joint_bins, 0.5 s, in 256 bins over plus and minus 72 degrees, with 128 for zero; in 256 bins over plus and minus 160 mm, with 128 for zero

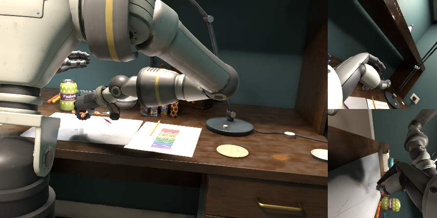R joints 71 43 -87 117 43 -24 -37, 523 25 63, 59 29 -75, -30 94 13, 0, tips 12 30 105, 13 47 106, 5 38 52, -8 36 47, -18 35 43. L joints 56 54 -65 117 77 17 55, 574 36 247, 6 -100 3, -96 -6 -28, 30, tips 13 -18 104, 18 -60 106, 3 -61 105, -10 -61 102, -23 -63 92. Torso joints 191. Camera -557 -346 425, 96 9 -27, 11 -99 6

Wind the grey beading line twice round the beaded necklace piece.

136 143 132 154 131 117 137 0 128 128 128 128 128 128 128 128 128 128 128 128 128 128 128 129 128 125 126 123 131 133 92 128 128 128 128 128 128 128 128 128 128 128 128 128 128 128 128
